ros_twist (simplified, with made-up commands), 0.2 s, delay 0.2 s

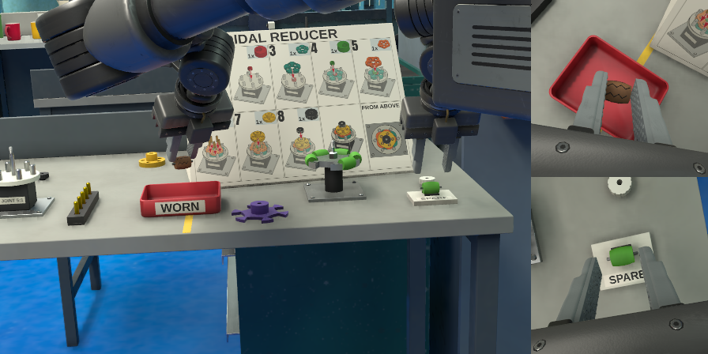R 464 -179 912, 39 -26 -88, -55 -84 0, 37. L 698 141 948, 65 -12 -75, -18 -98 0, 24. Base. Camera -414 754 1236, 79 -55 -26, -58 -81 -4

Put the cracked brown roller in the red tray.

right_twist: {linear: {x: -0.003, y: 0.000, z: -0.083}, angular: {x: 0.00, y: 0.00, z: 0.00}}
right_gripper: {position: 0.037}
left_twist: {linear: {x: 0.032, y: 0.001, z: -0.095}, angular: {x: 0.00, y: 0.00, z: 0.00}}
left_gripper: {position: 0.019}
cmd_vel: {linear: {x: 0.000, y: 0.000}, angular: {z: 0.00}}
